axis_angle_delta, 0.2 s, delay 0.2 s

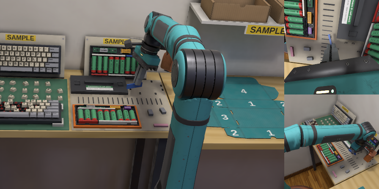R 556 -148 70, 1 24 -97, 100 -2 1, 4. Camera -721 670 917, 72 -48 -51, -49 -86 12

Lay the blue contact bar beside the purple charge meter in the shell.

position: -6.7 7.8 0.0; rotation: 0.00 0.00 1.00 49.0; gripper: 0.0
